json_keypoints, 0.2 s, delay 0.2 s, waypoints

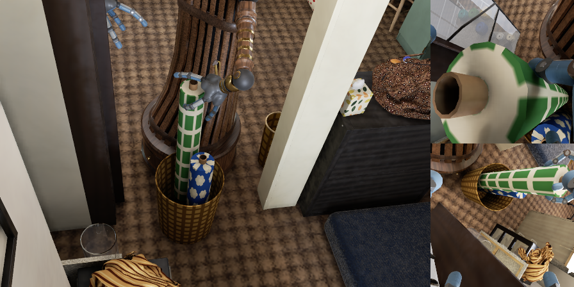R 420 -111 1063, -11 56 -82, 73 60 31, 195, tips 0 -110 179, 109 0 179, 0 109 179, -109 0 179. L 361 229 888, 10 -71 -70, -99 -14 0, 96, tips 0 58 178, 116 0 177, -1 -57 178, -116 0 177. Camera 1477 952 2163, -58 -30 -76, -57 82 10
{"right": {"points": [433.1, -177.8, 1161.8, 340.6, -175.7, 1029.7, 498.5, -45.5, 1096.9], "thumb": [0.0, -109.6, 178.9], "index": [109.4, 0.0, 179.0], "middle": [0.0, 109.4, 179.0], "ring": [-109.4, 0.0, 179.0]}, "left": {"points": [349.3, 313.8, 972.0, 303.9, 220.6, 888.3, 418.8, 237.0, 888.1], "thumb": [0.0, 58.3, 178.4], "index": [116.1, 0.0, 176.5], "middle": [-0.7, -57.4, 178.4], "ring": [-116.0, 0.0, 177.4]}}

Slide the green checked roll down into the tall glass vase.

{"right": {"points": [432.8, -177.6, 1162.3, 340.5, -175.4, 1030.1, 498.3, -45.2, 1097.6]}, "left": {"points": [347.6, 313.6, 1002.1, 311.0, 221.0, 918.1, 411.4, 237.0, 918.3], "thumb": [0.0, 31.7, 170.4], "index": [116.1, 0.0, 176.4], "middle": [3.3, -19.3, 165.3], "ring": [-116.2, 0.0, 176.7]}}
